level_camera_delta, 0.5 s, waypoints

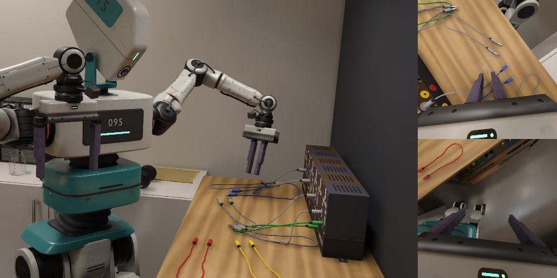R -318 308 1174, 0 100 0, -71 0 -70, 128. L 192 442 1828, -17 95 -26, -84 0 55, 23. Base. Camera 552, 1 18 98, 100 -6 0

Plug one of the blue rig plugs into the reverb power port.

R500500500 L444516516498594504500 B500500500
